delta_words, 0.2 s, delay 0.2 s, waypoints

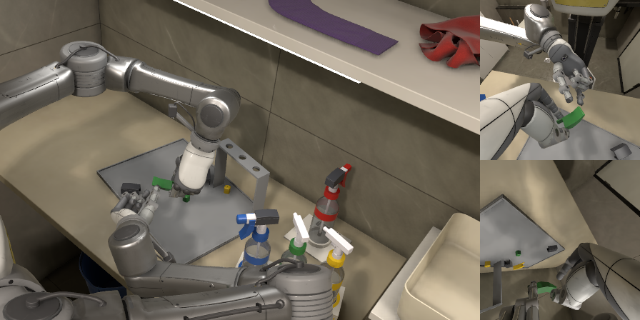R -125 798 841, 32 -9 94, -68 67 29, 10, tips 15 32 134, 17 69 136, 7 47 78, -11 43 71. L -74 800 874, -31 84 45, 6 -45 89, 8, tips 16 -33 134, 17 -66 136, 7 -48 68, -11 -47 60. Base. Camera 976, 6 63 78, 99 -10 0

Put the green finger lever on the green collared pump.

R left 5 down 1 near 16 tipaway 0 close 1t500500500i500500500m499500501r500500500 L right 0 tipaway 0 close 8t502478492i504522491m500501500r500500500 B500500500
